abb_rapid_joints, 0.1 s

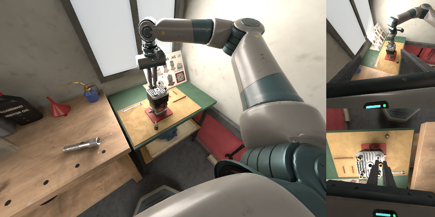R joints 106 37 -96 100 -77 91 -117, 608 -191 287, 0 0 -100, 2 100 0, 12. L joints 99 53 -32 113 -69 89 18, 487 202 650, 47 -71 -52, -84 -55 -1, 128. Torso joints 719. Base. Head -24 47. Camera 128 -33 643, 62 -28 -73, -41 -91 0
T_ROB_R: MoveAbsJ [106.3,37.4,-96.2,99.8,-76.7,91.2,-117.1], vmax, fine, tool0;
T_ROB_R: g_MoveTo 12.1;
T_ROB_L: MoveAbsJ [99.5,52.9,-31.8,113.4,-69.0,88.6,18.3], vmax, fine, tool0;
T_ROB_L: g_MoveTo 128.0;
Set_torso [718.6];
Set_base [0.0,0.0,0.0];
Set_head [-24.5,46.8];

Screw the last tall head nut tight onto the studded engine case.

T_ROB_R: MoveAbsJ [106.5,38.5,-97.3,100.6,-77.0,90.7,-121.5], vmax, fine, tool0;
T_ROB_R: g_MoveTo 6.3;
Set_base [0.1,0.0,0.0];
